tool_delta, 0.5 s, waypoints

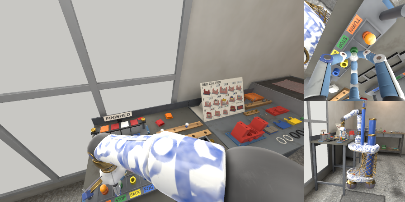R -143 532 181, 0 100 -1, -42 0 91, 21, tips 0 -19 146, 15 8 146, -18 9 146. Base. Head -4 34. Camera 1464, 0 56 83, 100 0 0

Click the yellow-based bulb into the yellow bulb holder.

R464520466500500501521t500490500i510506500m493505500
